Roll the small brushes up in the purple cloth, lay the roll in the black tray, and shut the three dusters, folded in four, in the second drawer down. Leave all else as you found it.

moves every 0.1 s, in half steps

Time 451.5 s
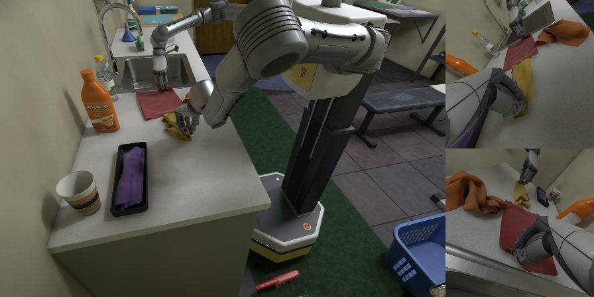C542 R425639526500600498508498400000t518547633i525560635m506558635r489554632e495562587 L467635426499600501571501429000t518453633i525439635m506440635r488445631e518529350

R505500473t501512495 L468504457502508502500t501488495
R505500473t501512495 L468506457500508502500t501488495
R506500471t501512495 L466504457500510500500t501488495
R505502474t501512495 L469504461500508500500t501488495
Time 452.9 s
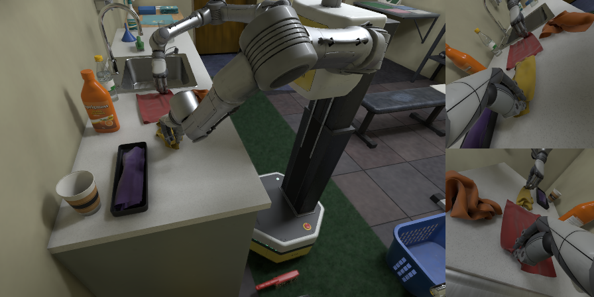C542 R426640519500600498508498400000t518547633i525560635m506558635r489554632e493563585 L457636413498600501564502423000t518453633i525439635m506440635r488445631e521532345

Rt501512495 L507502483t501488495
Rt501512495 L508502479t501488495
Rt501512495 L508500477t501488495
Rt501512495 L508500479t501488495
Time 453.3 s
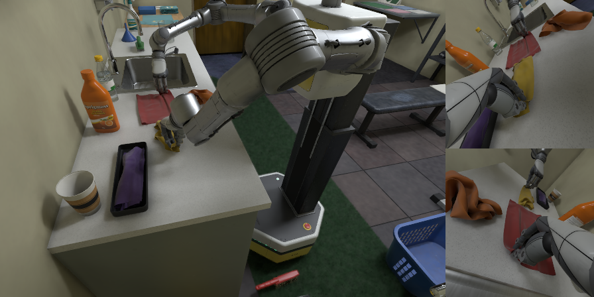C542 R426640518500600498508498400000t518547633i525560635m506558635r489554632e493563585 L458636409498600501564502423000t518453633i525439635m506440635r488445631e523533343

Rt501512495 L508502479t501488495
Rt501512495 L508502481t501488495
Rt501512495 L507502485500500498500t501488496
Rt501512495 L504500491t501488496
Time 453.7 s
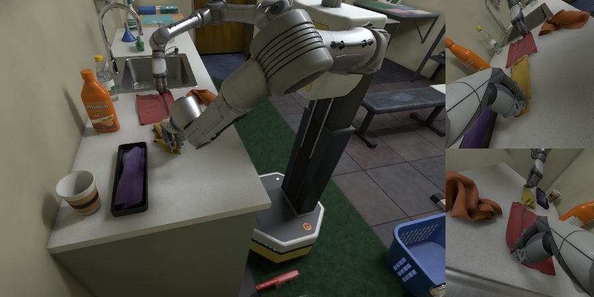C542 R426640518500600498508498400000t518547633i525560635m506558635r489554632e493564585 L459636406499600502564502423000t518453633i525438635m506440634r488445631e525533340

Rt501512495 L503500494t501488495
Rt501512495 Lt501488495
Rt501512495 Lt501488495
Rt501512495 L502502498t501488495
Rt501512495 Lt501488495
Rt501512495 Lt501488495
Rt501512495 Lt501488495
Rt501512495 Lt501488495
Rt501512495 Lt501488495
Rt501512495 Lt501488495
Rt501512495 Lt501488495
Rt501512495 Lt501488495
Rt501512495 L503502496t501488495
Rt501512495 L505502493t501488495
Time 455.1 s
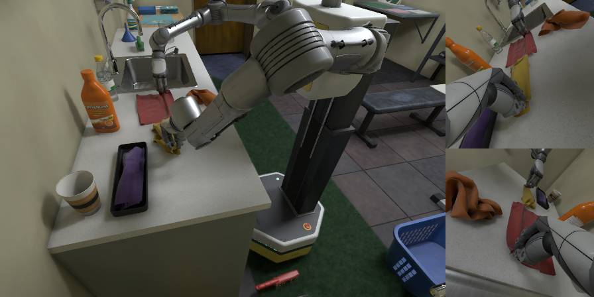C542 R426640518500600498508498400000t518547633i525560635m506558635r489554632e493564585 L459636406499600501564502423000t518453633i525438635m506440634r488445631e525532340

Rt501512495 L506500489t501488495
Rt501512495 L507500485t501488495
Rt501512495m500496498 L507502483t501488495
Rt501512495 L507502483500502502500t501488495
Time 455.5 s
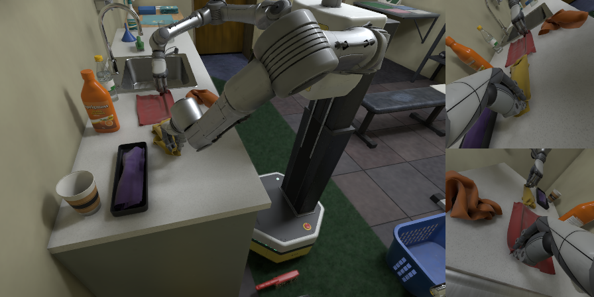C542 R426640518500600498508498400000t518547633i525560635m507559635r489554632e493564585 L460636403499600502564502423000t518453633i525438635m506440634r488445631e527532339

Rt501512495 L505502485t501488495
Rt501512495 L505502485t501488495
Rt501512495 L507502485t501488495
Rt501512495 L507500487t501488495
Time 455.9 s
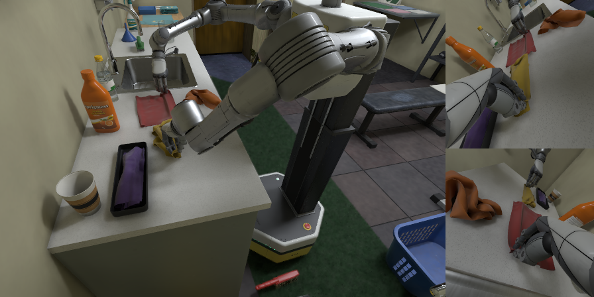C542 R426640518500600498508498400000t518548633i525561636m506556633r489554632e493564585 L461636401498600501563502423000t518453633i525438635m506441634r488445631e529533337

Rt501512495 Lt501488495
Rt501512495 L503502494t501488495
R502500500t501512495 Lt501488495
Rt501512495 Lt501488495
Rt501512495 Lt501488495
Rt501512495 Lt501488495
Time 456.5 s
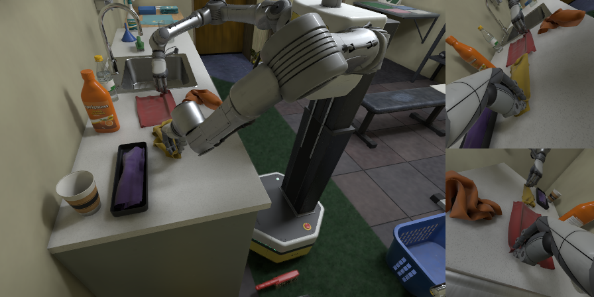C542 R426640518500600498508498400000t518548633i525561636m506556633r489554632e493564585 L461636400498600501563502423000t518453633i525437636m506441634r488445631e529533336

Rt501512495 Lt501488495
Rt501512495 Lt501488495
Rt501512495 Lt501488495
Rt501511496 L503500496t501488495
Rt501511496 L503500494t501488495
Rt501511495 L504500491t501488495
Rt501511495 L507500487t501488495
Rt501511495 L507498485500498500500t501488495
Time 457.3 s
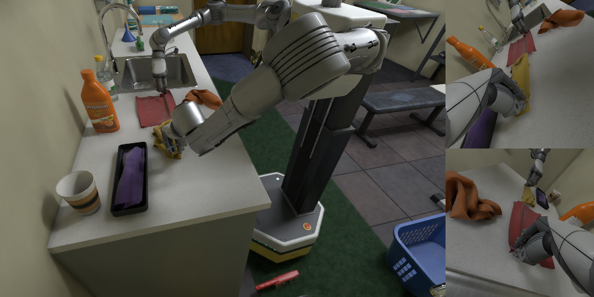C542 R426640518500600498508498400000t518549632i526562636m506556633r489554632e493564585 L461636399498600501563502423000t518453633i525437636m506441634r488445631e530533336

Rt501511496 L507498485t501488495
Rt501511496 L505498485t501488495
Rt501511496 L505500485t501488495
Rt501511495 L505500485498500500500t501489496
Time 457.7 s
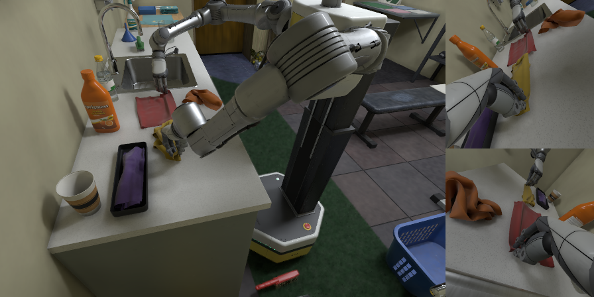C542 R426640518500600498508498400000t518549633i526564636m506556633r489554632e493564585 L462635396498600502564502423000t518452633i525436636m506440634r488445631e532532335

Rt500511495 L507500487t501489496
Rt500510496i497485495 Lt501489496
Rt500509496 Lt501489496
Rt500509496 Lt501489495
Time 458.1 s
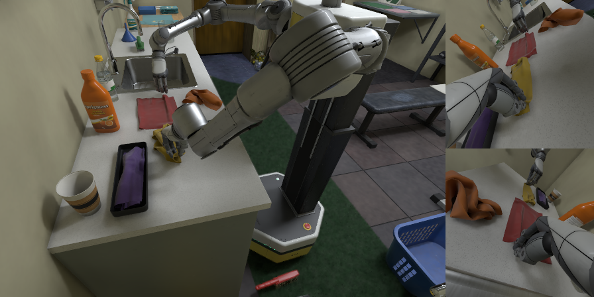C542 R426640518500600498508498400000t519551632i525560635m507556634r489554632e493564585 L462635395499600501564502423000t518452633i525438636m506440635r488445631e532531334

Rt500509496 Lt501489495
Rt500509496r500501500 Lt501489495
Rt500509496 Lt501489495
Rt500509496 Lt501489495
Rt500509497 Lt501489496
Rt500499500i499496499m500501501 Lt501489496
R506494491t499496501i500498499m500502501 Lt501489496
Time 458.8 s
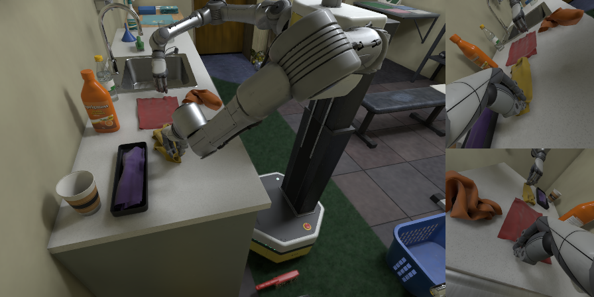C542 R426640518500600498508498400000t519550632i525560636m507557634r489555632e493563585 L462635395499600501564501423000t518452633i525438635m506440634r488445631e532531334

R508484479500502500500i500498499 Lt501489496
R511474463 Lt501489496
R516466450500504500500 Lt501489495
R518470440500506500500t501504499i499496499m500499500 Lt501489495
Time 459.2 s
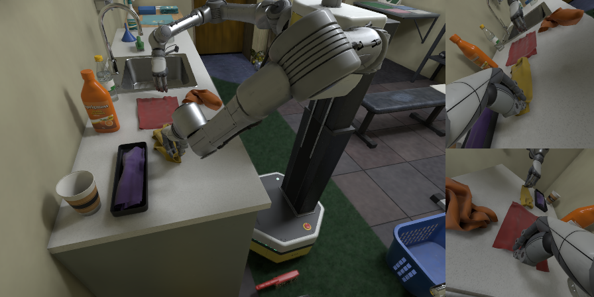C542 R428635512500600498507498400000t518546633i525559635m507558634r489555632e492561585 L462635395499600501564501423000t518452633i525438635m506440635r488445631e532531334

R517478434500506500500t502510496i499493498m500497499e485486485 Lt501489495
R517490432498506500500t502512495i498492497e476492475 Lt501489496
R518496430498506500500t500502499i499497499m500499500 Lt501489496
R518502428500506500500t500498501i500499500m500501501 Lt501489496
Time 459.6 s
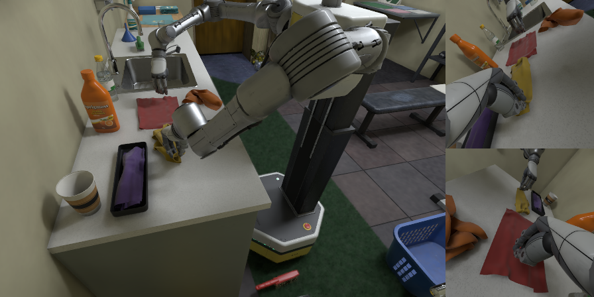C542 R431632498500600498502498400000t518548632i525558635m507557634r489555632e489560582 L462635395499600501564501423000t518453633i525438635m506440634r488445631e532531334

R518504426500506500500t500498501 Lt501489496
R518504426500506500500t500499500m500501500 Lt501489496
R518502426500506502500t500501499i499498499 Lt501489496
R518502428498506502500t501508497i499495498m500498499 Lt501489495
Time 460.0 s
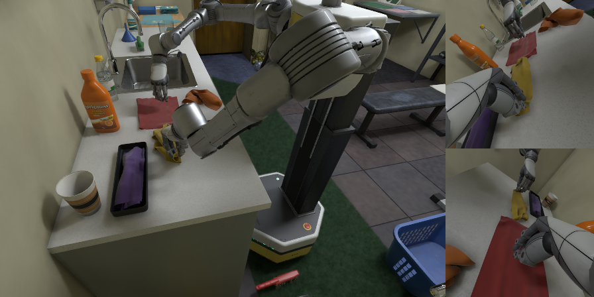C542 R434632483500600499498499400000t518546633i525558635m507558635r489555632e484562576 L462635395499600501564501423000t518452633i525438635m506440635r488445631e532531334

R520502428498506500500t501514495i498491496m500496498 Lt501489495
R518502428500506500500t500509498i499494498m500498499e473508458 Lt501489495
R518504428500506502500t500498501i499499500m500501501e473504458 Lt501489496
R516504438500506502500 Lt501489496
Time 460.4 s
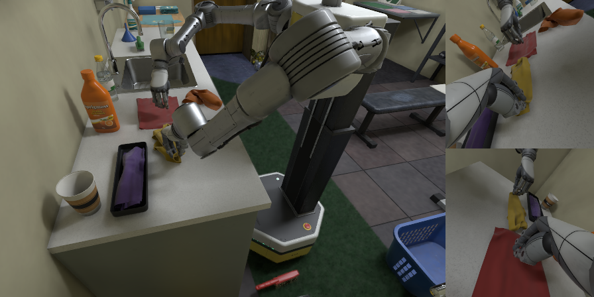C542 R437633468500600499493499400000t518548633i525558636m507557634r489555632e479564568 L462635395499600501564502423000t518453632i525438635m506441634r488445631e532531334

R513502454i500498499 Lt501489496
R509500473t500500499i500498499 Lt501489496
Rt501505498i500496499m500499499 Lt501489496
Rt502511496i498493497m500497498 Lt501489496
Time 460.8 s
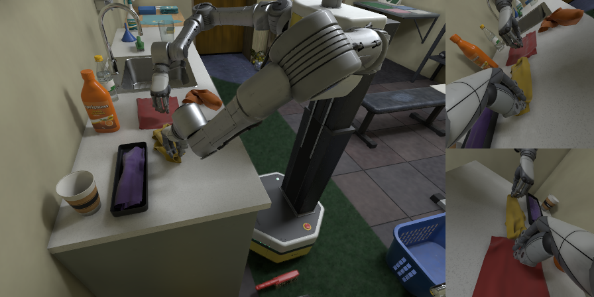C542 R439633461500600499492499400000t518546633i525558635m507558635r489555632e477565564 L462635395499600501564502423000t518452633i525438635m506440635r488445631e532531334

Rt500509498i498494498m500498499 Lt501489495
Rt500500501i499499499m500501500 Lt501489495
Rt500499500 Lt501489495
Lt501489496
R502502500 Lt501489496
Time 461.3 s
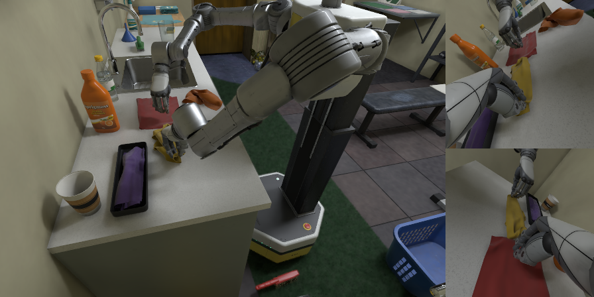C542 R439633461500600498492499400000t518547633i525558635m507558634r489555632e477565564 L462635395499600501564502423000t518453632i525438635m506441634r488445631e532531334

Ri500498500 Lt501489496
R504502501 Lt501489496
Lt501489496
Rt500502500i499497499 Lt501489496
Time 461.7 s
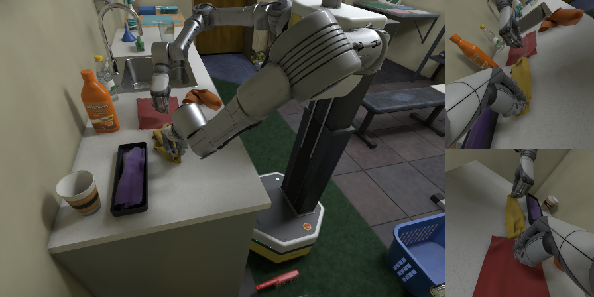C542 R439633461500600498492498400000t518546633i525558636m507558634r489555632e477565564 L462635395499600501564502423000t518452633i525438635m506440635r488445631e532531334

R502506498t500502500 Lt501489495
R507522495500502500500t500502500 Lt501489495
R510536492t500502500i500498499 Lt501489495
R512542490 Lt501489496
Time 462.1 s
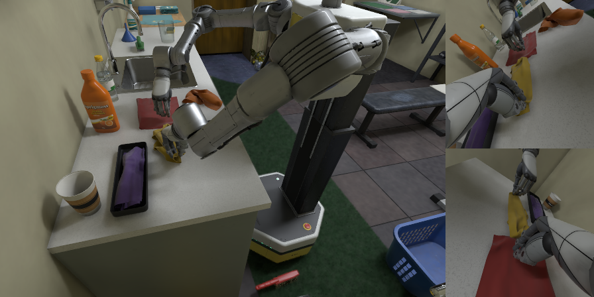C542 R440638460500600499491499400000t518546634i525558635m507558634r489555632e477568563 L462635395499600501564502423000t518453632i525438635m506441634r488445631e532531334

R512538490m500499500 Lt501489496
R509524494 Lt501489496
Lt501489496
L502500500t501489496
Lt501489496
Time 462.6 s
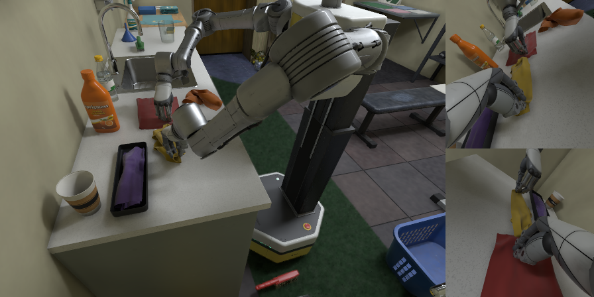C542 R441642459500600499491499400000t518547634i525558635m507557635r489555632e477571562 L462635395499600501564502423000t518452633i525438635m506440635r488445631e532531334

Lt501489495
R502504500 Lt501489495
R502508500 Lt501489495
R502512500t500504499i499496499r500497500 Lt501489496
R502514500t501510496i498493497m500497499 Lt501489496
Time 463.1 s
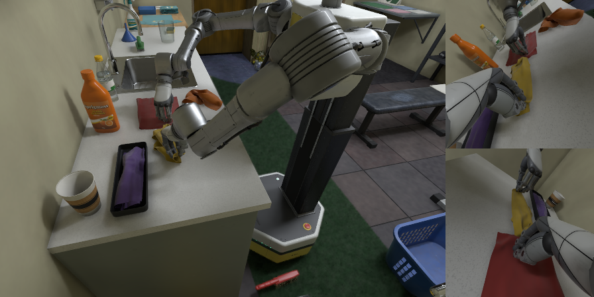C542 R441643459500600498491498400000t518547634i525557635m507557635r489555632e477572562 L462635395499600501564502423000t518453632i525438635m506441634r488445631e532531334

R502516500t501515494i498491496m499496498 Lt501489496
R502518500t501514494 Lt501489496
R502518502500502500500t501514495 Lt501489496
Rt501514494 Lt501489496
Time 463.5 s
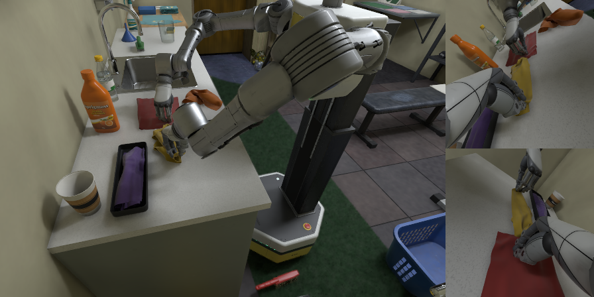C542 R441643459500600498490498400000t518548633i525556635m506555634r489552632e477573562 L463635395498600501564502423000t518452633i525438635m506440634r488445631e532531334

Rt501514494 Lt501489495
Rt501513494i498491497 Lt501489495
Rt501513494 Lt501489495
R502520502t501514495 L500498500t501489496
Rt501514495 L499488504t501489496
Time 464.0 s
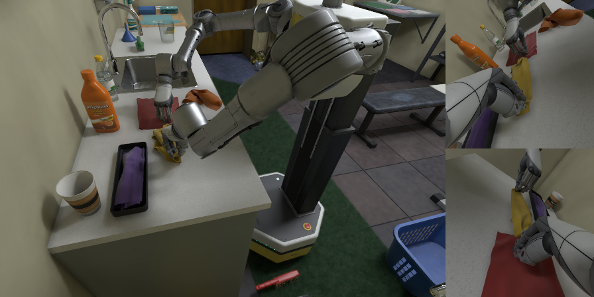C542 R441643458500600497490497401000t518547633i525556635m506555633r489552632e477573562 L463635395499600501564502423000t518453632i525438635m506441634r488445631e532531335

Rt501514495 L499476506t501489496
R504522503t501514495 L496464509t501489496
Rt501514494 L496458509500500498500t501489496
Rt501514494 L496454511t501489496
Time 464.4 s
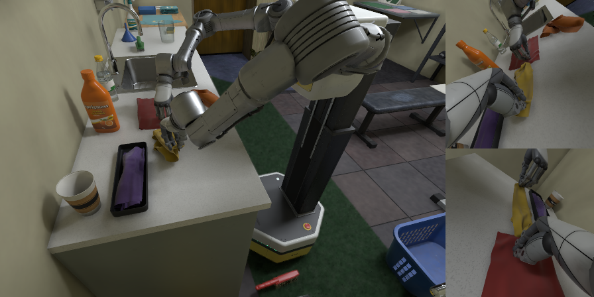C542 R441643458500600497490497401000t518548633i525556635m506555633r489552632e477573562 L462626397499600501564502423000t518452633i525438635m506440635r488445631e532525336

Rt501514494 L496458509t501489495
Rt501514495 L498468508t501489495
Rt501514495 L499480506t501489495
Rt501514495 Lt501489496
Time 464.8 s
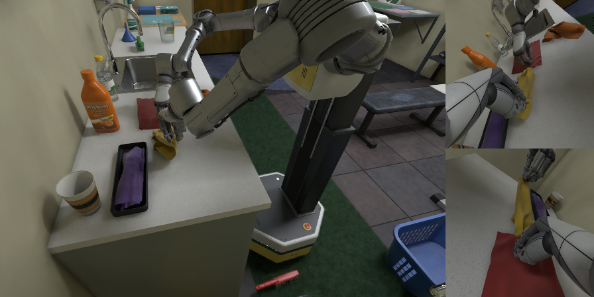C542 R441643458500600497490497401000t518548634i525556635m506555633r489552632e477573562 L462620398499600501564501423000t518453632i525438635m506441634r488445631e533519339

Rt501514494 Lt501489496
Rt501514494 Lt501489496
Rt501514494 Lt501489496
Rt501514494 Lt501489496
Rt501514495 Lt501489496
Rt501514495 L498502502t501489495
Rt501514495 Lt501489495
Rt501514494 Lt501489495
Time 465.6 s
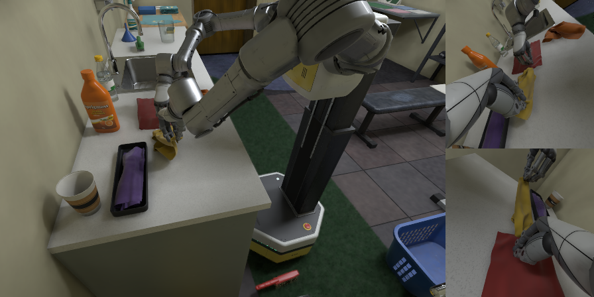C542 R441643458500600497490497401000t518548634i525556635m506555633r489552632e477573562 L461620398499600501564501423000t518453632i525438635m506440634r488445631e533518339

Rt501514494 Lt501489496
Rt501514494 Lt501489496
Rt501514494 Lt501487495i498512496m500505499
Rt501514494 L500502498t501485494m500505498
Rt501514495 L501500494t501485494i498513496
Rt501514495 L504498491t501484493i498513495
Rt501514495 L505496487t501484493m500505498
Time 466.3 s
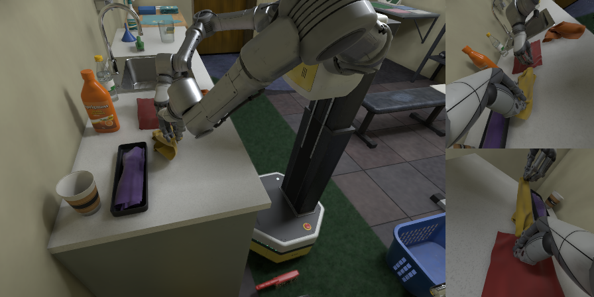C542 R441643458500600497490497401000t518548634i525556635m506555633r489552632e477573562 L461620397499600501564501423000t518453633i524439636m506441635r488445631e533518338

Rt501514494 L505494485502500500500t501483493r500501500
Rt501514494 L503494484t501484493
Rt501514494 L505496485t501484493
Rt501514494 L505496485t501484493
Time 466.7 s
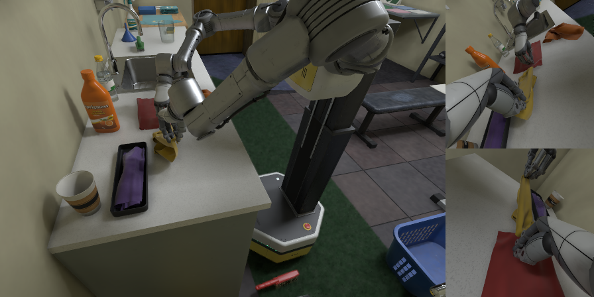C542 R441643458500600497490497401000t518548633i525556635m506555633r489552632e477573562 L462618395499600502564502423000t518453633i524438636m506441635r488446631e536518337

Rt501514495 L505494485t501484493
Rt501514495 L505494483t501484493
Rt501514495 L505496485t501485493m500506497
Rt501513494 L503496486t501485493
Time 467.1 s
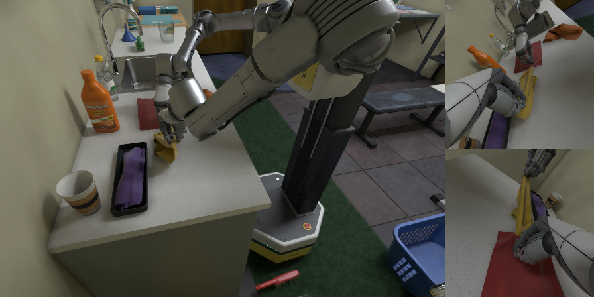C542 R441643458500600497490497401000t518549633i525557635m506555633r489552632e477573562 L463617392499600502564502423000t519451632i525436636m507440635r488446631e538517335

Rt501513494 Lt501486494i498516494
Rt501513494 Lt501486494
Rt501513495 Lt501487494
Rt501513495 Lt501487494
Rt501513495 Lt501487494
Rt501513495 Lt501487494
Rt501513495 Lt501487494
Rt501513494 Lt501487494
Rt501513494 Lt501487494
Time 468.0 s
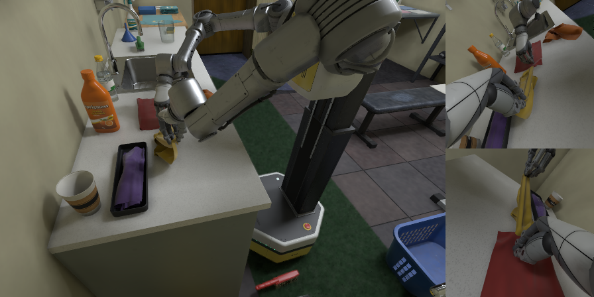C542 R441643458500600496490496401000t518549633i525558636m506555634r489552632e477573562 L463617391499600502564502423000t519450632i525435637m507439636r488446631e538516335

Rt501513494 L505498497t501487494
Rt501513495 L510494500498498502500t501487494
Rt501513495 L518490503498494502500t501487494
Rt501513495 L521488506498492500500t501487494
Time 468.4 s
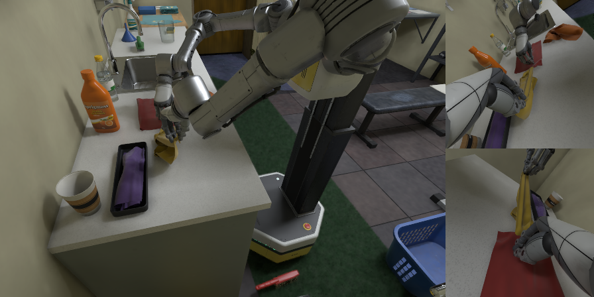C542 R441643458500600496490496401000t518549633i525558636m506555634r489552632e477573562 L466615393498600502566502425000t519450632i525435637m507439636r488446631e540515335

Rt501513495 L523488507500492500500t501487494
Rt501513495 L523486507500492500500t501487494
Rt501513495 L525486507498490500500t501487494
Rt501513495 L523486508498490500500t501487494
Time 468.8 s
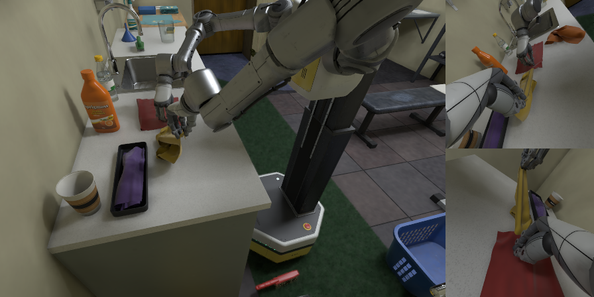C542 R441643458500600496490496401000t519550633i525559636m506555634r489552632e477573562 L470613395498600501571502430000t519449632i525435637m507439636r488446631e542511335

R500522508t501512495 L522486510498492500500t501487494
Rt501512495 L522486510498494500500t501487495
Rt501512495m500497500 L520486510500494500500t501487495
Rt501512495 L520484510500492500500t501487494
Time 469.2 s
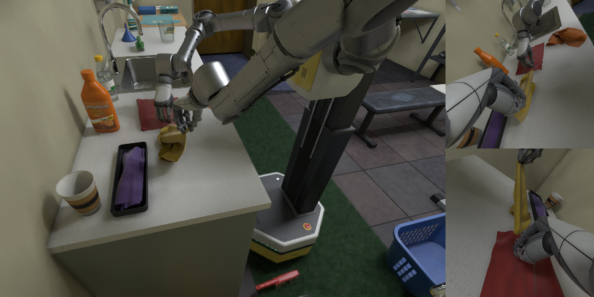C542 R441643458500600496490496401000t519550633i525559636m506555634r489552632e477573562 L474610398498600501574502433000t519449632i525434637m507439636r488446631e544507336

Rt501512495m500497499r500499500 L520484512500492500500t501487494i497518494
Rt501513495i498488496 L518484512498494500500t501487494m499509496
Rt501513495 L518484512498494500500t501488494
Rt501512495 L520484514500494500500t501488494
